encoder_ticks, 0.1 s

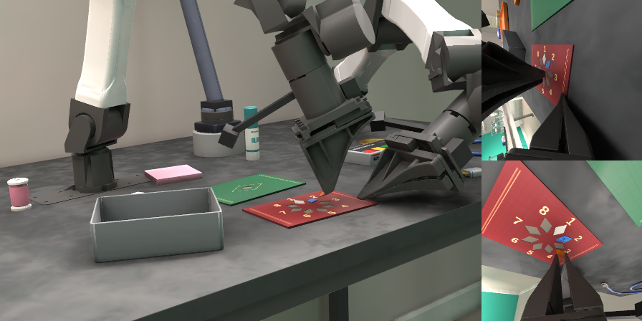R joints 24 15 110 33 80 -25, 401 -136 27, 27 31 -91, -77 63 -1, 11. L joints 31 63 52 45 37 24, 431 -91 11, -23 -79 -57, 17 55 -82, 0. Camera 947 -734 236, -75 62 -21, 65 76 -5
2319,2218,3298,2425,2956,1764,11,2397,2760,2643,2565,2473,2317,0

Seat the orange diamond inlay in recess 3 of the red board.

2319,2228,3303,2407,2951,1757,1,2397,2760,2643,2565,2473,2317,0
